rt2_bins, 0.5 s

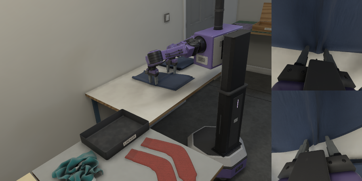R 435 121 31, -4 11 -99, 95 30 -1, 58. L 385 363 30, 1 -5 -100, -98 -20 0, 51. Base. Camera -1062 1425 900, 76 -46 -46, -56 -82 -10

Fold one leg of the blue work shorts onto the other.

0 129 125 128 135 130 133 98 128 131 129 125 128 128 115 128 128 128
